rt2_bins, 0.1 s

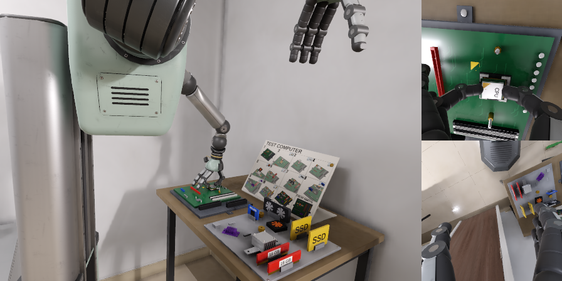R 385 -142 574, 0 0 -100, 0 100 0, 126, tips 0 -75 145, 23 74 147, 0 74 147, -23 74 147. L 364 631 27, -12 1 -99, 93 34 -11, 26, tips 0 24 129, 23 -94 136, 0 -20 130, -23 -94 136. Base. Camera 91 -561 482, 21 96 -18, 98 -20 5

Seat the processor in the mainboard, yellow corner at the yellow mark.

0 128 128 128 128 128 128 0 128 128 128 128 128 128 128 128 128 128 128 128 128 128 127 124 122 128 211 128 128 128 128 128 128 128 128 128 128 128 128 128 128 128
